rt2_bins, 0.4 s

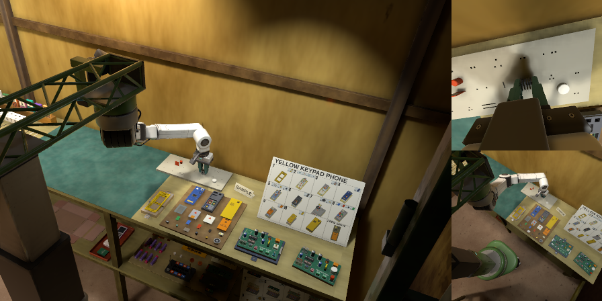R 861 -71 888, 14 1 -99, 4 -100 0, 23. Base. Camera -507 -770 2084, 76 32 -57, 43 -90 7

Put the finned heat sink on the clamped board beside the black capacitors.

0 125 124 151 128 128 128 207 128 128 128
